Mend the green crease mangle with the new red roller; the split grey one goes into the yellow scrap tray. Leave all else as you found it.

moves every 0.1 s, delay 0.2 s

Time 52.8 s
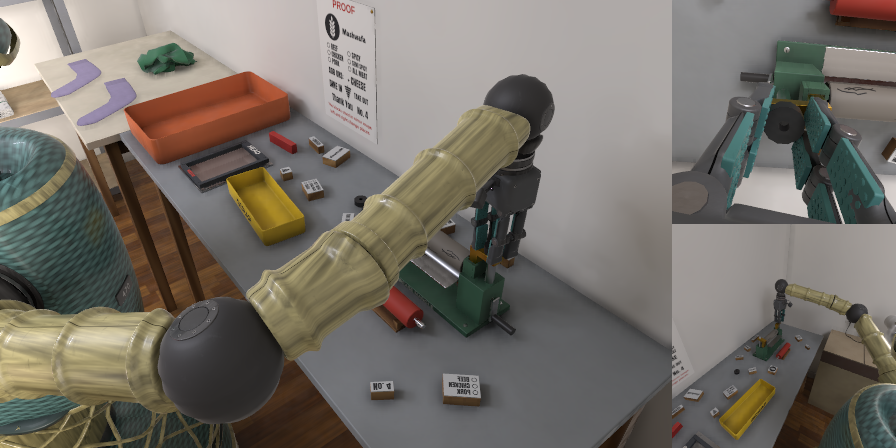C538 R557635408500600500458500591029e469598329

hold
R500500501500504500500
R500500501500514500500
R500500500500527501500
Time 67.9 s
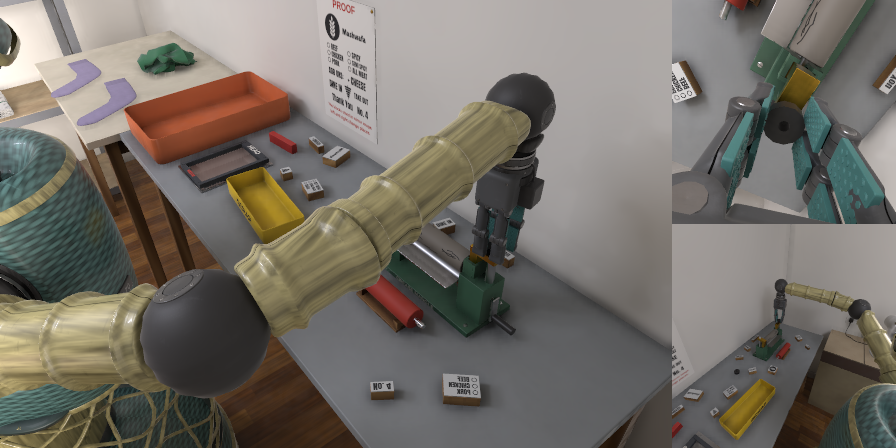C538 R557635408500600499553501585028e467592331

R499500498501447499500
R499500498501449500500
R499500498501459500500
R499500498500471500512
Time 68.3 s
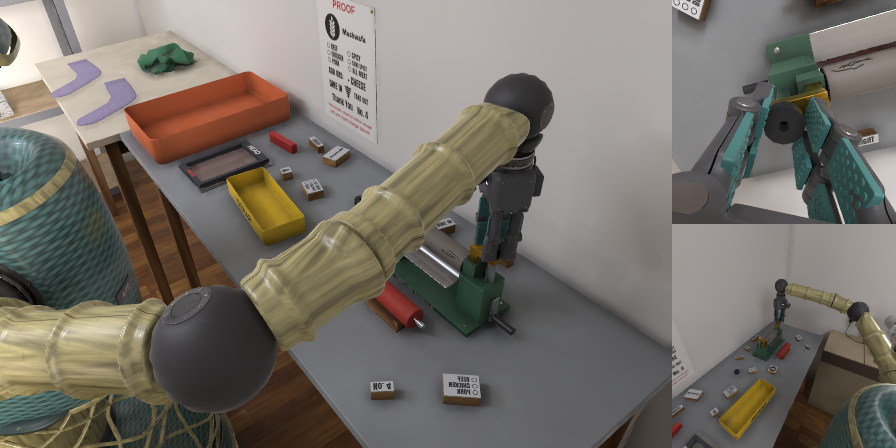C538 R557635408501600500487500599028e468595330

R499500498500484500500
hold
hold
R500500502500502500500
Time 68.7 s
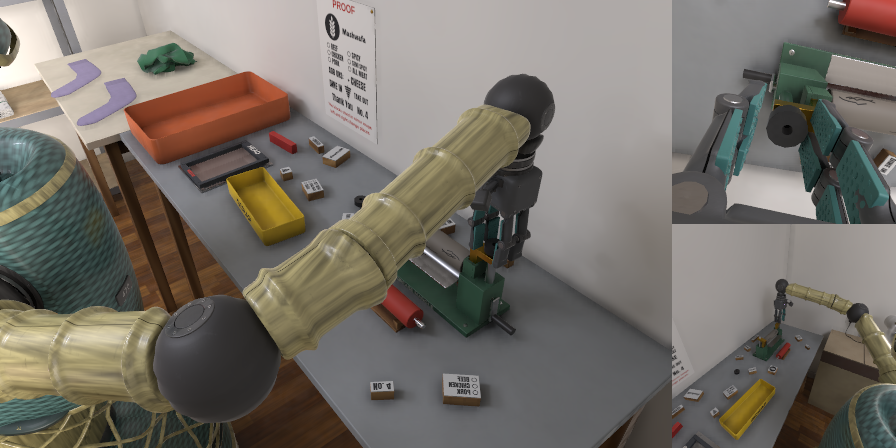C538 R557635407500600500452501588040e468597329

R500500501500511501500
R500499500500523501500
R500499501500536500500
R500499501500547500500
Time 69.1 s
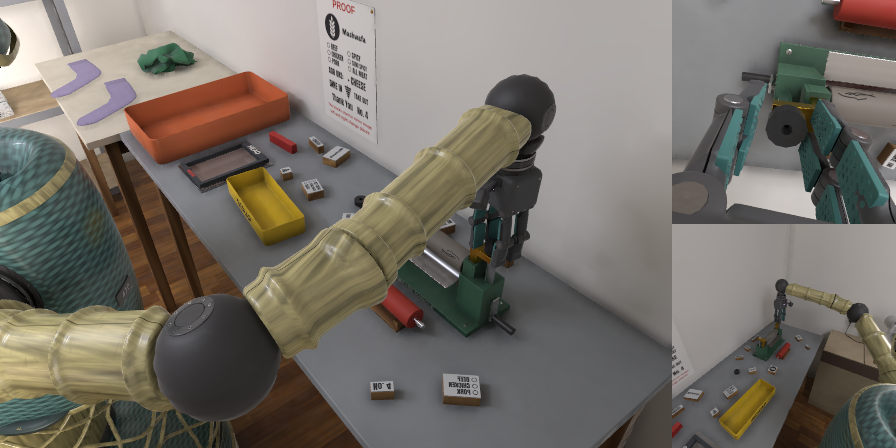C538 R557635408500600500467500595040e468597330

R499500500500552501500
R500500500499552501500
R500499501499552500500
R499499501500552500500
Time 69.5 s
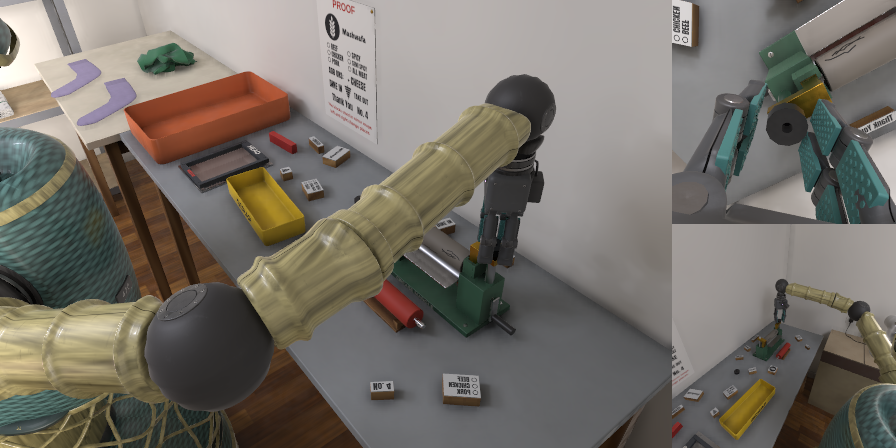C538 R557635408500600500531500595040e467594330

R499500500500552501500
R500499500500553501500
R500500501499553501500
R500499500499553500500
